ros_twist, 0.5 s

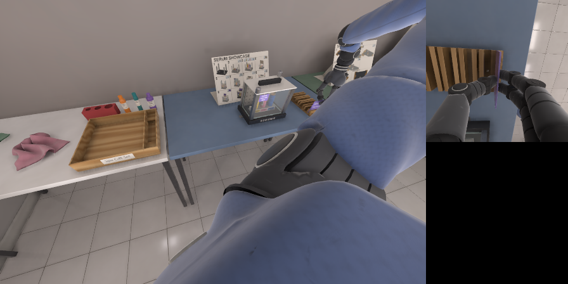R 146 -1103 92, -6 3 -100, -86 51 7, 0, tips 0 -10 176, 15 10 177, -15 10 178. Base. Head -47 48. Camera 105 -68 592, 46 -48 -75, -73 -69 0

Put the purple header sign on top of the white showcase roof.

twist: {linear: {x: 0.000, y: 0.000, z: 0.062}, angular: {x: 0.00, y: 0.00, z: 0.00}}
gripper: {position: 0.000}
thumb: {thumb_x: 0.000, thumb_y: 0.000, thumb_z: 0.000}
index: {index_x: 0.000, index_y: 0.000, index_z: 0.000}
middle: {middle_x: 0.000, middle_y: 0.000, middle_z: 0.000}
cmd_vel: {linear: {x: 0.000, y: 0.000}, angular: {z: 0.000}}
head: {pan: 0.00, tilt: 0.00}
